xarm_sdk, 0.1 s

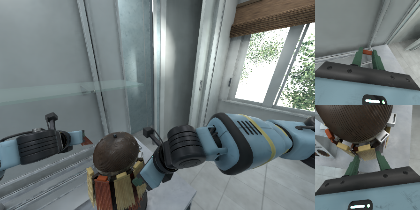R 462 24 266, 33 50 -80, 83 -56 -1, 50. L 638 326 300, 86 18 -48, 21 -98 0, 27. Base. Camera 213 -7 596, 94 -7 -34, -7 -100 0
right.set_servo_cartesian([462.1, 24.0, 265.7, -179.5, -36.9, 55.7])
right.set_gripper_position(383)
left.set_servo_cartesian([638.4, 325.9, 299.7, -179.6, -61.5, 11.5])
left.set_gripper_position(207)
base.move(0.0, 0.0, 0.0)

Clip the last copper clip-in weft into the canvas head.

right.set_servo_cartesian([451.4, 11.7, 273.7, -179.5, -36.9, 57.7])
left.set_servo_cartesian([602.9, 310.1, 310.9, -179.2, -60.5, 1.7])
left.set_gripper_position(114)
base.move(0.0, -0.1, 0.0)
